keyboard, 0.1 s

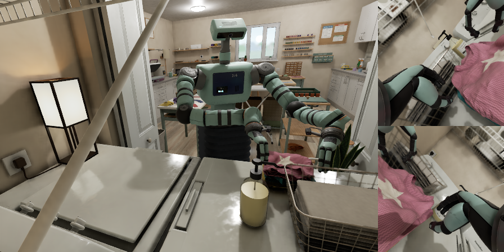R 246 372 587, -6 91 -42, -3 -42 -91, 30, tips 13 18 104, 18 61 105, 3 61 105. L 424 373 524, -23 91 -35, 56 42 72, 30, tips 13 -18 104, 18 -61 106, 4 -61 105. Base. Camera 470, -2 35 94, 100 6 0

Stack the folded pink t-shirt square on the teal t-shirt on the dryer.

R> a2 r2 w2 L> d3 r1 s1
